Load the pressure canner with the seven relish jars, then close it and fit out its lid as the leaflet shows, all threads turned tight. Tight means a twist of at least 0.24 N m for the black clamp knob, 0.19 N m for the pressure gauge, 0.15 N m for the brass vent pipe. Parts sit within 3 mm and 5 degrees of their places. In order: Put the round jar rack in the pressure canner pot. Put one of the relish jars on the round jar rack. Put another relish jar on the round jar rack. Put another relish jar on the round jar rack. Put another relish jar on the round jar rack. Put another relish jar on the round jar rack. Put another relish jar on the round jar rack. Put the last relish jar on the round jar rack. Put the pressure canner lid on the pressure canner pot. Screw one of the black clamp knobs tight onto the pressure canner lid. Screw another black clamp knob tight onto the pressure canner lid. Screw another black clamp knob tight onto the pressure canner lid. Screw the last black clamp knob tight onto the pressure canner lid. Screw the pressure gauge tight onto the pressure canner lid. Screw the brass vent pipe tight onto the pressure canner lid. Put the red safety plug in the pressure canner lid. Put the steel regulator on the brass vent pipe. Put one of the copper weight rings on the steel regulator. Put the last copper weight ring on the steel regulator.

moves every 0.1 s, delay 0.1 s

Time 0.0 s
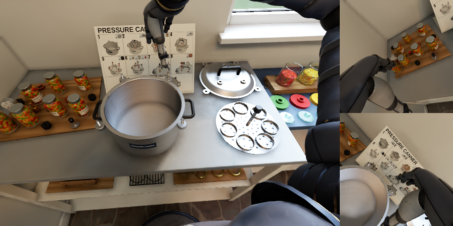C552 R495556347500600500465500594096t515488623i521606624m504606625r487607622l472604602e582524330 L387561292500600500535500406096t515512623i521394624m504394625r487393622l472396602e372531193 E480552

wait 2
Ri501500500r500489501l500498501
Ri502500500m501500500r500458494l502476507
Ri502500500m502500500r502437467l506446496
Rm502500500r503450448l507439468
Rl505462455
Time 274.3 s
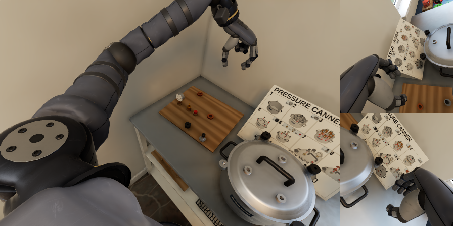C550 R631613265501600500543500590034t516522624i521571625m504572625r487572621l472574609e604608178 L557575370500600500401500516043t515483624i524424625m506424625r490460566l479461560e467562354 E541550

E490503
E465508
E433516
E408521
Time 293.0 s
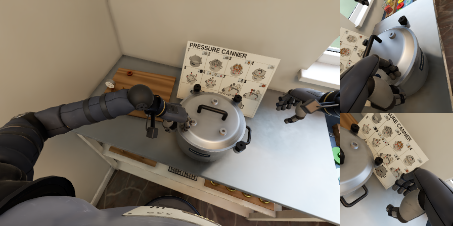C557 R598611325500600500492500600034t516522624i521571625m504572625r487572621l472574609e617606237 L510635325500600500402500482035t515479624i523428625m507429625r490459566l479461559e410597304 E512557

L493500531t497498500
L485502526t490495500m500495502
L478502513t488489499i500498500
L481502490t496494499i500499500m500499500
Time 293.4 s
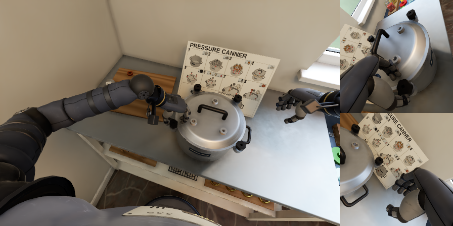C557 R598611325501600500492500600034t516522624i521571625m504572625r487572621l472574609e618606237 L507635334500600500402500482038t515481625i524428625m506427626r490459566l479461559e407594304 E512557

L493500467t500499500
L508499462m500501500
L521500477t502501500i500507499
L523500501i500502500m500506499
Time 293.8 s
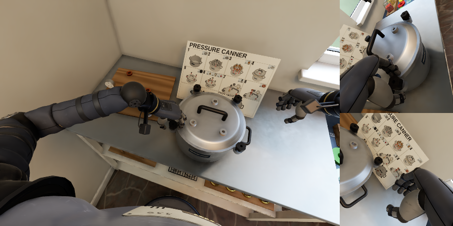C557 R598611325500600500492500600034t516522624i521571625m504572625r487572621l472574609e617606237 L506635323500600500402500482037t514478624i524427625m506425626r490459566l479461559e407597301 E512557

L514501519m500501499
L502501528
L493501531m500496501
L485502526t490495500i500498500m500495502
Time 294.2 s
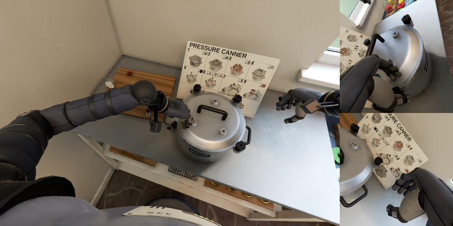C557 R598611325500600500492500600034t516522624i521571625m504572625r487572621l472574609e617606237 L511635328500600499402500482037t524483625i524430625m506432623r490459566l479461559e411597305 E512557

L477502513t488489499i500497500m500495502
L481502490m500499500
L493500467t500499500i499500500
L509499463i500503500m500501500
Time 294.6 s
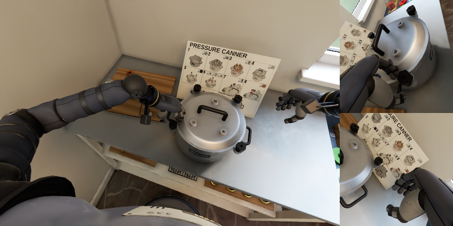C557 R598611325500600500492500600034t516522624i521571625m504572625r487572621l472574609e617606235 L503635330500600501402500481037t513477624i524423626m506427625r490459566l479461559e404594300 E512557

L521500477
L523500500m500506499
L514501519m500502500
L502501528
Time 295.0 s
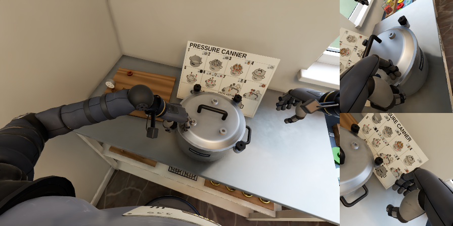C557 R598611325500600500492500600034t516522624i521571625m504572625r487572621l472574609e617606237 L511635325500600500402500482035t515479625i524428625m506429625r490459566l479461559e411598304 E512557

L493501531i500499500m500496501
L485502527t490495499m500494502
L477503514t488489499m500494502e480489495
L480502490m500498500
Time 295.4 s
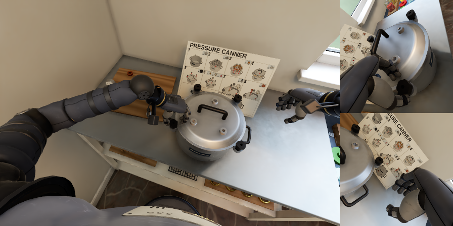C557 R598611326501600501492499600034t516522624i521571625m504572625r487572621l472574609e618606238 L508635334500600501402500482039t517483625i524429625m507428625r490459566l479461559e410596306 E512557

L493500466t500499500m500501500
L509499462t502501500
L521500477i500507499
L523500500i500502500m500505499
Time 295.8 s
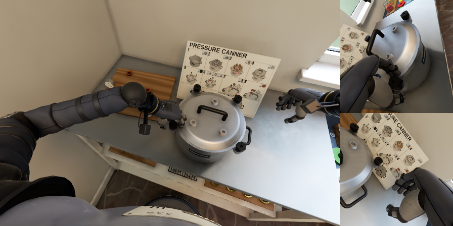C557 R598611325500600500492500600034t516522624i521571625m504572625r487572621l472574609e617606236 L505635324500600500402500482038t514478624i524426625m506423626r490459566l479461559e404595300 E512557

L514500520
L502500529
L493501531i500499500m500496501
L485502526t490495499m500494502
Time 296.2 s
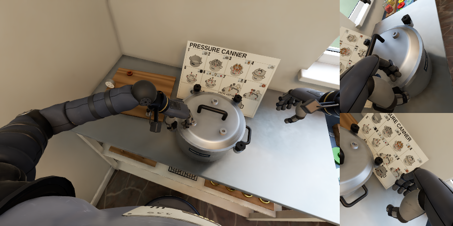C557 R598611325500600500492500600034t516522624i521571625m504572625r487572621l472574609e617606237 L511635328500600499402500482037t524483625i524430625m507433624r490459566l479461559e411597305 E512557

L477503513t488489499i500497500m500493502
L481502490t496494499i500499500m500498500
L493500467t500499500m500501500
L509499463t502501500
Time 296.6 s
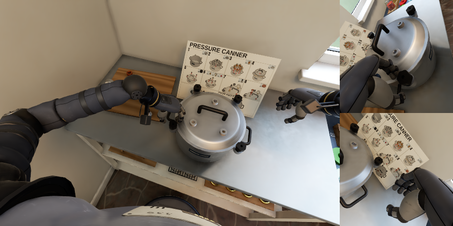C557 R598611325500600500492500600034t516522624i521571625m504572625r487572621l472574609e617606236 L503636331500600500402500482037t513478624i524425625m507426626r490459566l479461559e404594301 E512557

L521500477i500507500
L523500500i500502500m500505498
L514500519m500501499
L502500529
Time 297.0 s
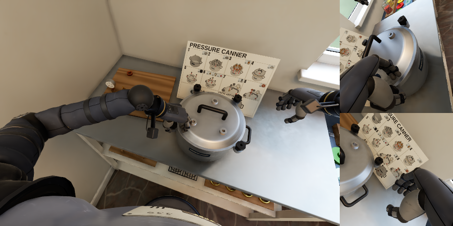C557 R598611325500600501492499600034t516522624i521571625m504572625r487572621l472574609e617606238 L510635324500600501402500482035t515478624i524428626m506428625r490459566l479461559e410598303 E512557

L493501531m500496502
L484502527t490496500i500497501m500494503
L475502515
L478503495t486496500m499495502
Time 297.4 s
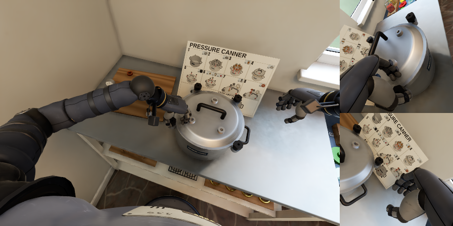C557 R598611326500600501492499600034t516522624i521571625m504572625r487572621l472574609e617606238 L507635333500600500402500482038t523482625i524428626m507429625r490459566l479461559e407595305 E512557

L492502470t492496499m499499500
L509500465t499500499i500501499m500501499
L523499479t502501500m501505498
L525498501
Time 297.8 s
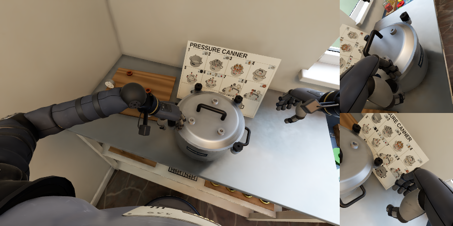C557 R598611325500600500492500600034t516522624i521571625m504572625r487572621l472574609e618606237 L506636323500600500402500482036t513478624i524428625m506426625r490459566l479461559e407597301 E512557

L514500520m500501500
L501501529
L492502530
L489502521i500498501m499491503
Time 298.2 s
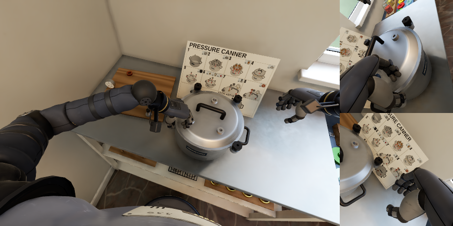C557 R598611325500600500492500600034t516522624i521571625m504572625r487572621l472574609e617606237 L511635328500600500401500483031t516478624i524429625m508435623r490459566l479461559e411597305 E511557

L488503501t490501500m499493502
L489503491t488501500m499494502
Lt488500499
L497501497t495500500
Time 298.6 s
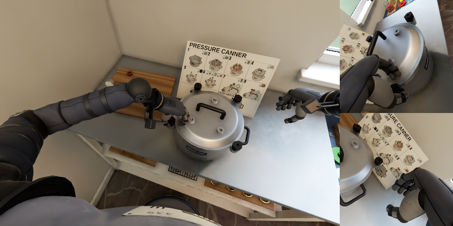C557 R598611325500600500492500600034t516522624i521571625m504572625r487572621l472574609e617606237 L507635329500600500402500482037t516479625i524427626m506427626r490459566l479461559e407596303 E512557

Lt501500500
hold
Lt503500500m501501500
Lm501502499
